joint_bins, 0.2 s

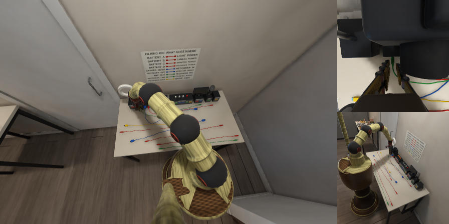R joints -34 55 27 58 -6 35 38, 653 402 60, 10 0 -99, 2 -100 1, 19. Torso joints 378. Base. Head -6 61. Camera 47 192 1050, 48 -6 -88, -11 -99 1

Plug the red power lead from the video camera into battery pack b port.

132 111 136 145 127 120 136 37 128 128 128 128 128 128
